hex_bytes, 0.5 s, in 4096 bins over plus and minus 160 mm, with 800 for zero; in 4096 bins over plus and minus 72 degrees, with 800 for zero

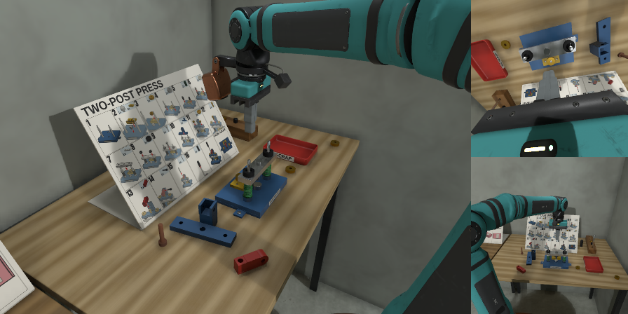R 39 341 720, 0 100 0, -49 0 -87, 0. Camera 530, 1 51 86, 100 -1 0

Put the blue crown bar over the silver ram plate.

7E19818687FF8027DBAF0
